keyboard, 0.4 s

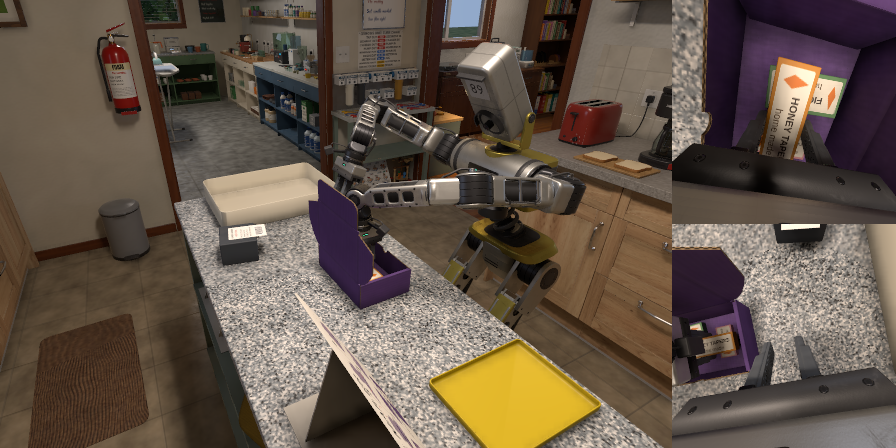R 0 529 1168, -37 91 -20, -47 0 88, 30. L 68 653 972, 6 99 -11, -88 0 -48, 47. Base. Camera 1529, 0 47 88, 100 1 0

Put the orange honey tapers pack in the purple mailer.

R> z22 L> f1 z13
